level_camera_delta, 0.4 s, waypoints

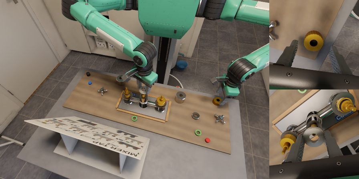R 18 571 426, -1 100 -1, -74 0 67, 41. L 418 670 433, 0 100 1, 12 -1 99, 64. Base. Camera 730, -4 80 59, 100 4 0

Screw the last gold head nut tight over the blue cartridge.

R500523500500500499490 L499530500499499500500 B500500500
